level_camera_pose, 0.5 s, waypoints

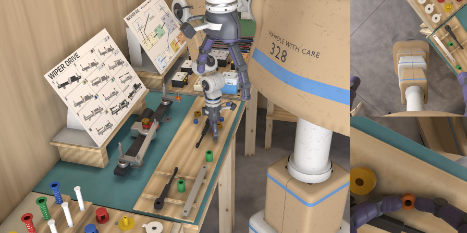R 86 918 1275, 0 100 0, 7 0 -100, 13, tips 0 -16 129, 0 14 130. L 69 389 738, 0 100 0, -54 0 84, 126, tips 0 75 146, 0 -74 147. Base. Camera 915, -4 54 84, 100 7 0
R521729569500600500507500400013t500500500i500500500 L517597435500600500446500584126t500500500i500500500 B500500500

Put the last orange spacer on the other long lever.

R520724568500600500508500400000t500506498i500490496
